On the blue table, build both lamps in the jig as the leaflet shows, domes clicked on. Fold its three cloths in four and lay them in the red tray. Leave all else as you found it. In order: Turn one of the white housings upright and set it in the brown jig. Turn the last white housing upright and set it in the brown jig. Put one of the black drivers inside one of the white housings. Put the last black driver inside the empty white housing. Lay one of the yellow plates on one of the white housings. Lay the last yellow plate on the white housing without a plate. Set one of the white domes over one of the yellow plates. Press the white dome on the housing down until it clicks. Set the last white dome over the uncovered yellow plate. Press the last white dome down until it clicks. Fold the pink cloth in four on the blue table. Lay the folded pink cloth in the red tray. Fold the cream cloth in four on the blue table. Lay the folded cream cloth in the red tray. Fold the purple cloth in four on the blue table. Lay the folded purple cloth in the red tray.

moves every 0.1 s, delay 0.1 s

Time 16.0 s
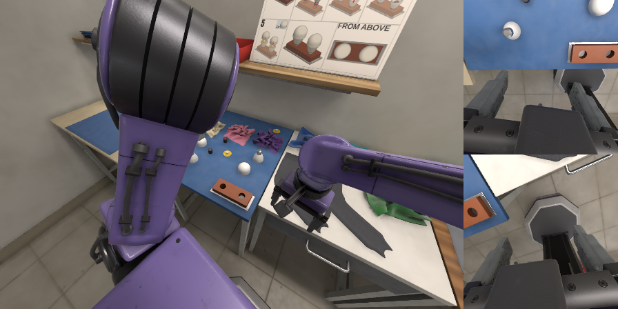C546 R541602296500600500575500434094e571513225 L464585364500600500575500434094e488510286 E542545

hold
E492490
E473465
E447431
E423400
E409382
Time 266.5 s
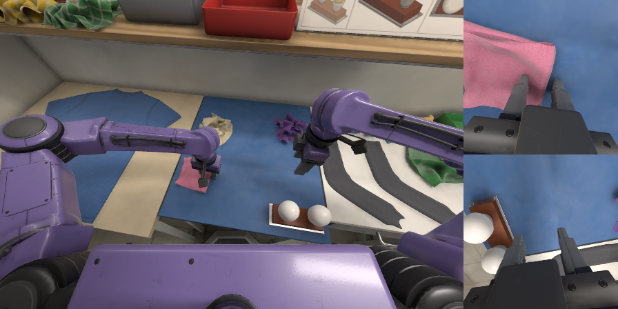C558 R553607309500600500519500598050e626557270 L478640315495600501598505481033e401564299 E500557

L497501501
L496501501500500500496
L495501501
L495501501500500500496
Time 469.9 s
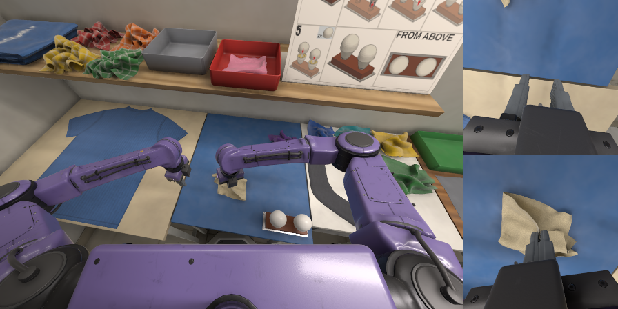C558 R499657313500600500403500477002e582584307 L450654317501600500481500402035e378589273 E500557

R511491500500518500500e511493498 L500500500
R512490500500519499500e511492498
R512490500500519499500
R512491499500519499500
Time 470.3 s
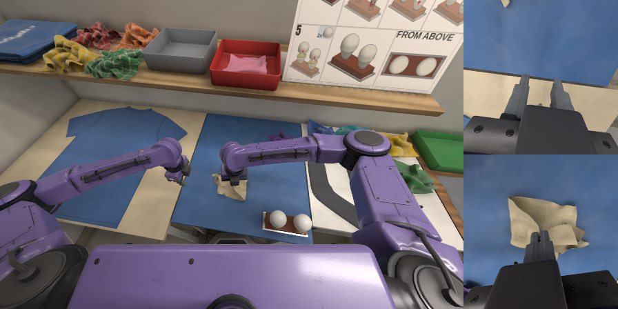C558 R503654313500600500400500498002e585581306 L450654317501600500481500402035e378589273 E500557

R512491499500520500500
R511493498500520500500
R510494499500520500500
R509497498500519500500e509495497
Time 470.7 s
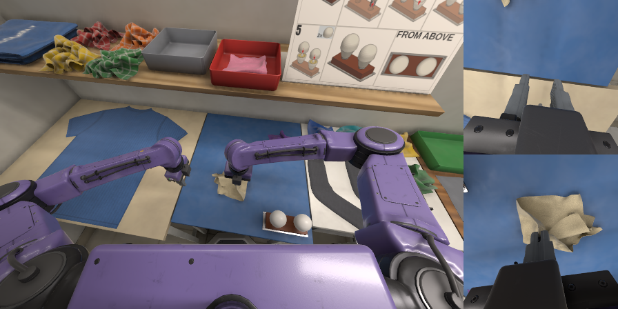C558 R507651313500600500402500519002e589578306 L450654317501600500481500402035e378589273 E500557

R509497499500519500500e508496497
R510498498499519500500e510497496
R509497498499520500500e507495497
R509497498500520500500e509496496
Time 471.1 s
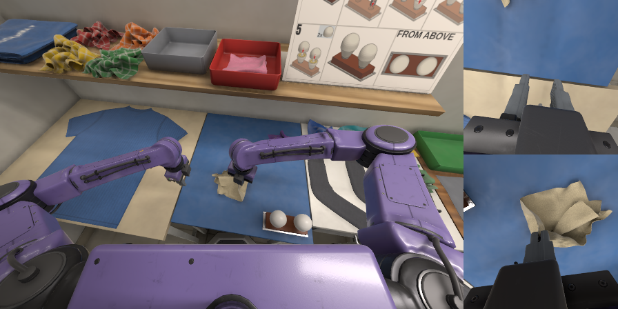C558 R511650312500600500410500545002e592576304 L450654317501600500481500402035e378589273 E500557

R509497498500520500500e507493497
R509497498500519500500e509495496
R510498498500519499500
R509497499500519499500
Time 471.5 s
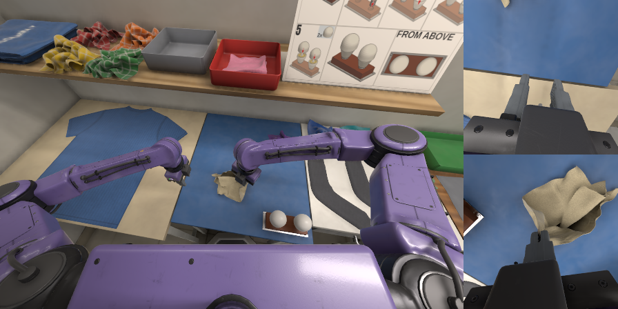C558 R514648312500600500424500565002e595574303 L450654317501600500481500402035e378589273 E500557

R509498498500520500500 L501501500
R509498498500520500500 L508501498
R509499497500519500500 L517502497
R509501497500519500500e508498496 L530503495e515512517
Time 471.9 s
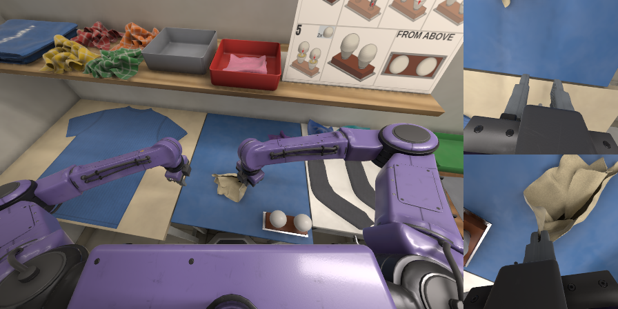C558 R517648311500600500442500581002e598571302 L451654317501600500481500402035e380590275 E500557

R509501497500519500500e509501495 L539505493
R509502496500520500500 L544507491
R509502496500520500500 L545508492
R508503496500520500500 L544510492
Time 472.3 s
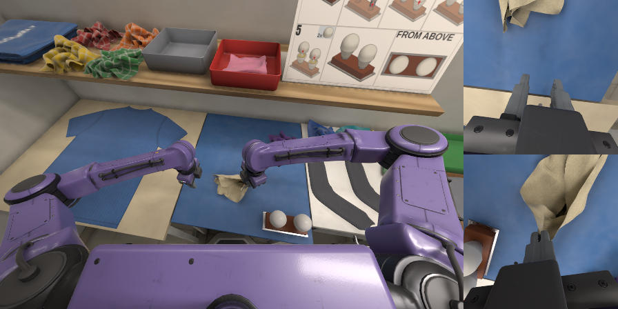C558 R520649310500600500463500593002e601571300 L464656314501600500481500402035e388595284 E500557

R508503496500519500500 L543512492e533516522
R509503496500519500500 L536512492e529516516
R509502496500519500500 L528511494
R509502495500519500500 L516506496
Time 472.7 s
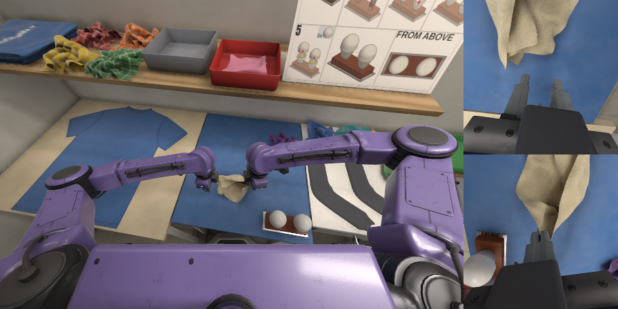C558 R523650308500600500486500599002e603570298 L479661312500600500481500402035e398601290 E500557

R508502496500519500500e507500495
R507502497500518500500e507501495
R506502497500516500500
R505502497500512499500
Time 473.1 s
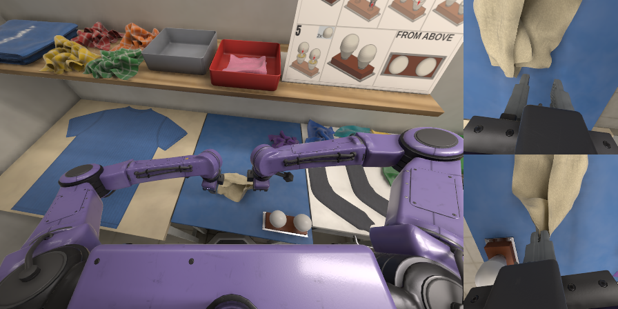C558 R526651307500600500506500600002e605570297 L482662311501600500481500402035e400601291 E500557

R504501498500509500500
R502501499499505500500
R501500500
hold
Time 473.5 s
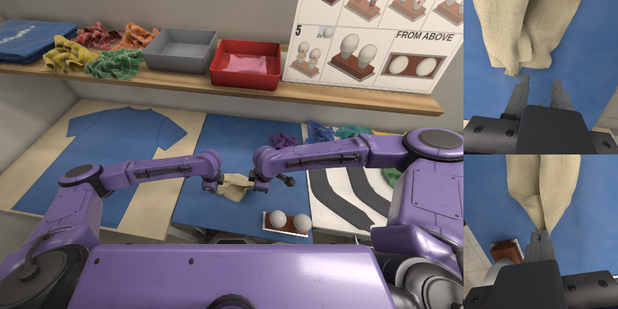C558 R527651307500600500519500598002e606570296 L482662311501600500481500402035e400601291 E500557

hold
L507509500501501501500
L514517499
L514522499
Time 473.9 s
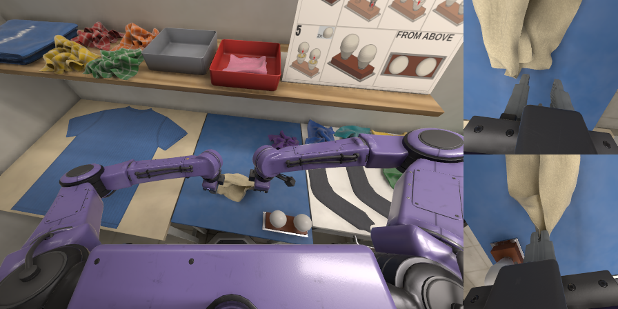C558 R527651307500600499519501598002e606570296 L484664311500600501480501402035e402602292 E500557

L508520500e508513498
L502517500
L500514499
L500510500
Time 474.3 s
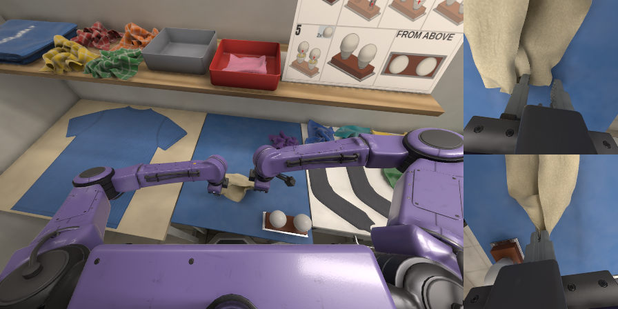C558 R527651307500600499519501598002e606570296 L486671311500600501480501402035e404606291 E500557

L500509500
L500507500
L499507500500500500496
R500500500 L499506500
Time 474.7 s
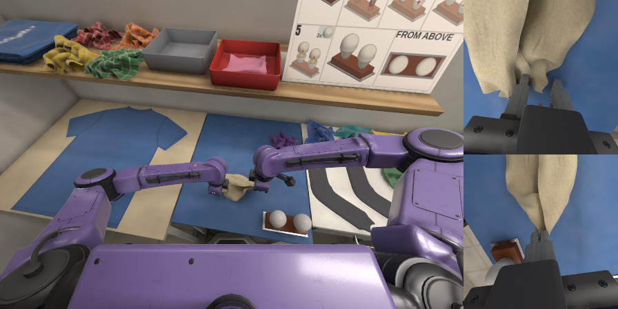C558 R527651307500600500519500598002e606570296 L486672311500600502480502402034e404606291 E500557

L500506501499500500494
L500506501
L500506501499500501495
L500506502
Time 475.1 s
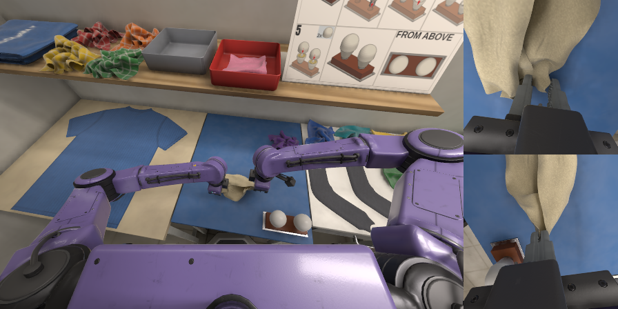C558 R527651307500600500519500598002e606570296 L486672312501600503481503402022e404606291 E500557

L499506501
hold
hold
L499503501498500501497
L499500502
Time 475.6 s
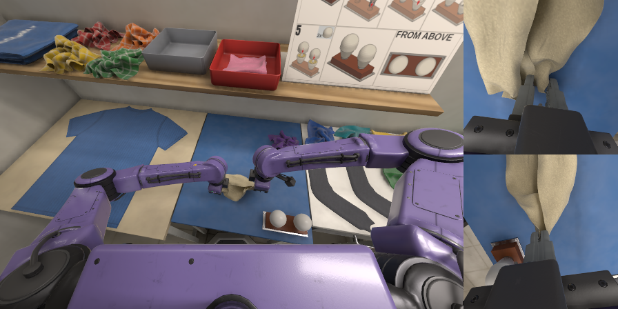C558 R527651307500600500519500598002e606570296 L486672313501600503480503402019e405606292 E500557

L499499501498500501497
L500499501
L500499501500500501497
hold
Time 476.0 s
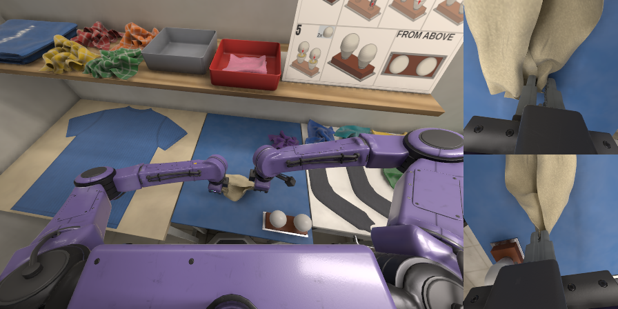C558 R527651306500600499519501598002e606570296 L486672313500600501480501402013e405606292 E500557

L500499501500500500497
Le500503498
L500500500500500500497
hold
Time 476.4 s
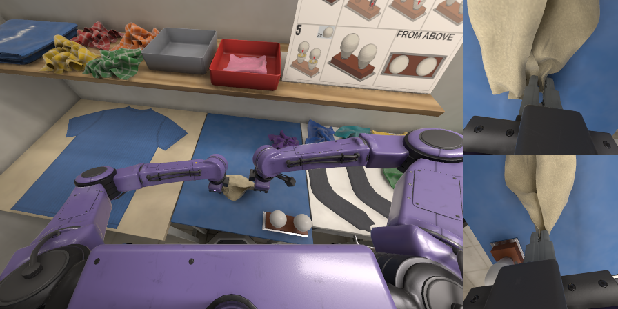C558 R527651306500600499519501598002e606570296 L486671313500600502480502402008e405606292 E500557

hold
R499497499501501500497 L499496500499500500497
R499493499 L497490500
R497488498 L494482501499500500497
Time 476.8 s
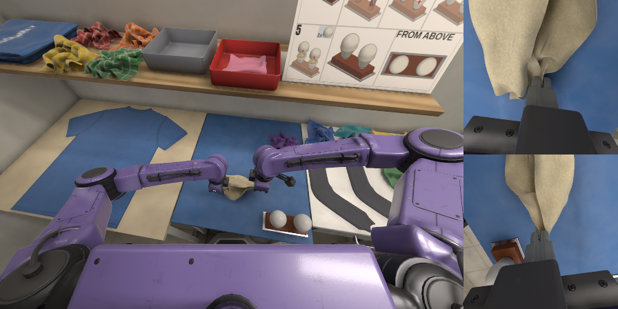C558 R527650306500600500519500598002e606569296 L486670313500600501480501402002e405606292 E500557

R496484498500500500504 L492476501
R494480497 L490470501e489485501
R493477497 L487466501499500500504e487483500
R491476496 L484464500e485483498
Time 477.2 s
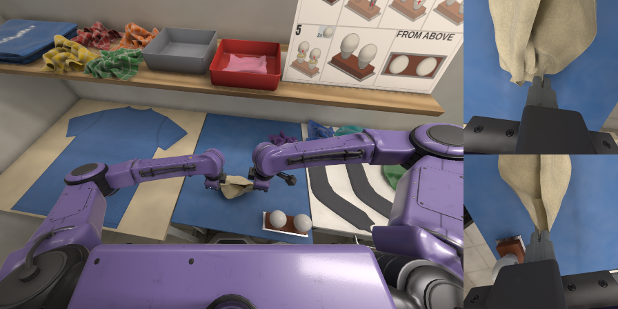C558 R526645306500600500519500598002e606566296 L483662313500600501480501402002e402602292 E500557

R490475496 L482464500
R490475496e495488502 L482464500
R491475497 L482464500
R491476496 L482464500
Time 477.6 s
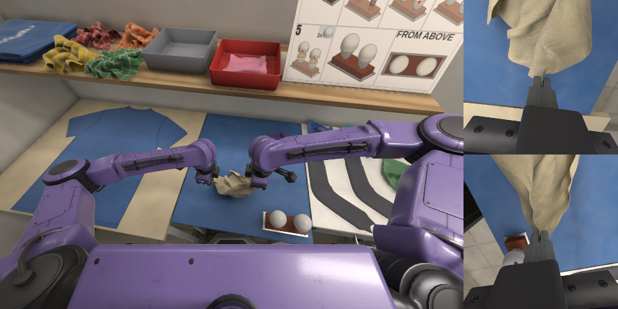C558 R522634304500600500519500598002e603560297 L476647313500600500480500402002e395593291 E500557

R492476495 L483465499
R492476493 L483465497e487479494
R492476492 L483465495e486480492
R492476491 L483464494e486480491
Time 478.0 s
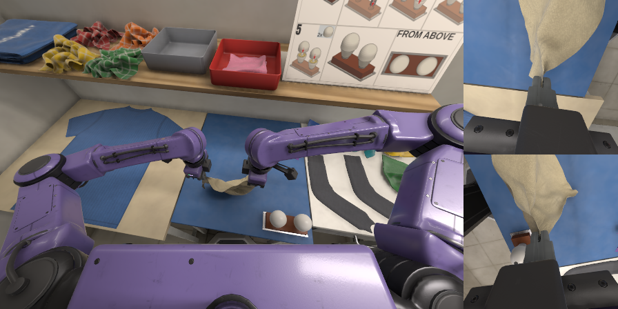C558 R519627302500600500519500598002e602555297 L471636313500600500480500402002e391587290 E500557

R493476491 L484465493e486478491
R493476491 L484465492e486478490
R493476491 L484465491e487479489
R493476491 L484464491e487479488
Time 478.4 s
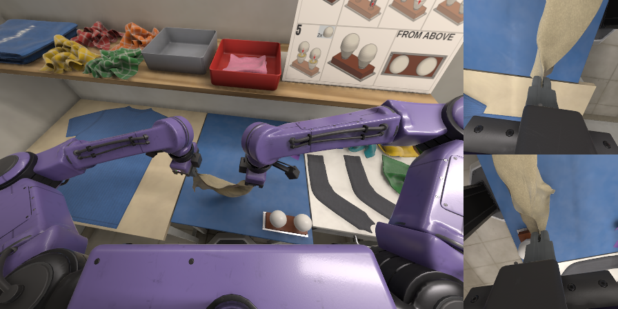C558 R516617299500600500519500598002e599548296 L464622310500600500480500402002e384577285 E500557

R493476491 L484465492e489479488
R494478492 L485468492e490481489
R494480493 L487471494e491485490
R496485495 L490478495
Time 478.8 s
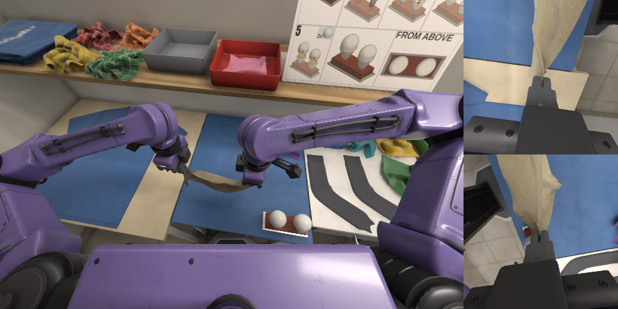C558 R514611296500600500519500598002e598544296 L459612307500600500480500402002e381572282 E500557

R497489496e497495499 L493483496
R498494498 L496491498
hold
R500499500
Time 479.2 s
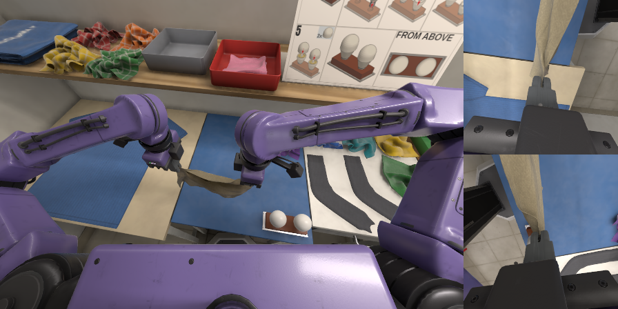C558 R513607295500600500519500598002e597542295 L457607306500600500480500402002e379569279 E500557

hold
hold
hold
hold
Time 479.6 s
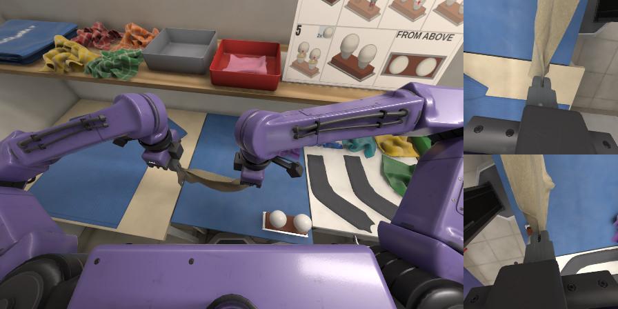C558 R513607295500600500519500598002e597542295 L457607306500600500480500402002e379569279 E500557

hold
hold
hold
hold
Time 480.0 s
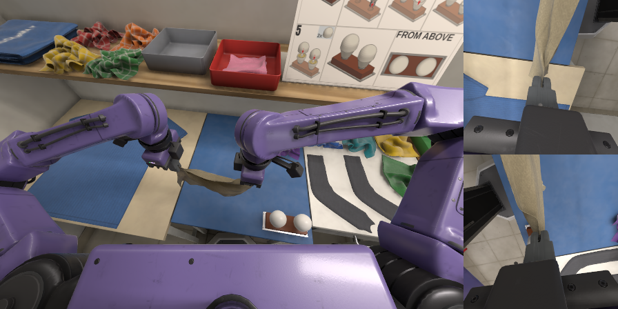C558 R513607295500600500519500598002e597542295 L457607306500600500480500402002e379569279 E500557

hold
hold
hold
hold
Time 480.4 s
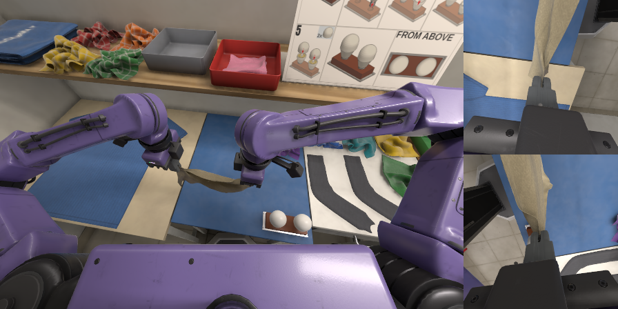C558 R513607295500600500519500598002e597542295 L457607306500600500480500402002e379569279 E500557

hold
hold
hold
hold
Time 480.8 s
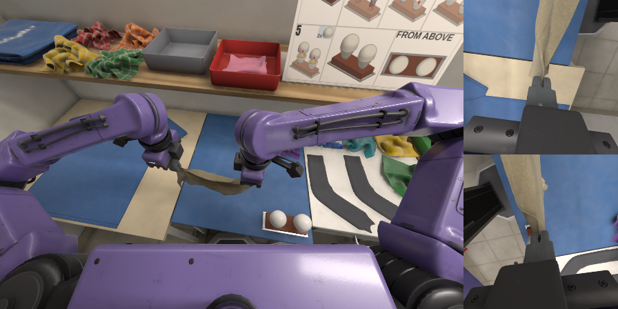C558 R513607295500600500519500598002e597542295 L457607306500600500480500402002e379569279 E500557

hold
hold
hold
hold
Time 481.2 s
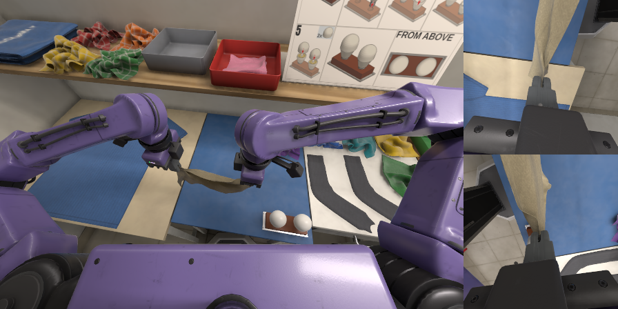C558 R513607295500600500519500598002e597542295 L457607306500600500480500402002e379569279 E500557

hold
hold
hold
R501494502 L505500501
R503487505 L510500503
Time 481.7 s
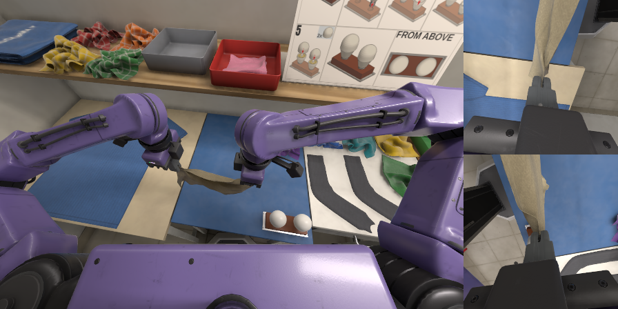C558 R513607295500600500519500598002e597542295 L457607306500600500480500402002e379569279 E500557

R505477510 L518500506
R506470512 L524500509
R507466514e505490490 L528500510
R507464514e504491491 L528501510
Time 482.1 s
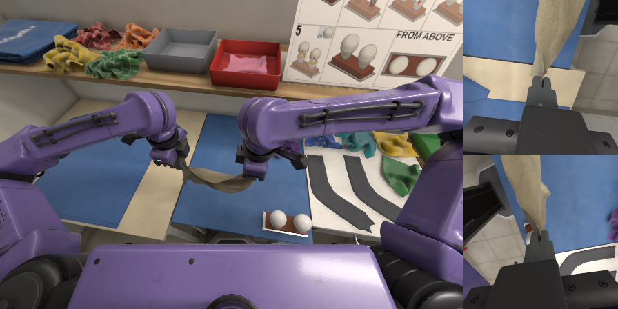C558 R515599298500600500519500598002e599538292 L463607308500600500480500402002e385568287 E500557

R507465514 L528501510
R507464514 L528501510
R507465513 L528502509
R507466513 L527502508e526502519
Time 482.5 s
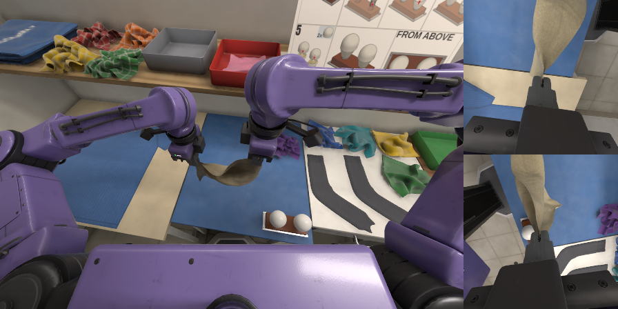C558 R517588303500600500519500598002e600535289 L472607311500600500480499402002e392567293 E500557

R506471511 L523502507
R504478509 L518502505500500500538
R502487505 L510501504
hold
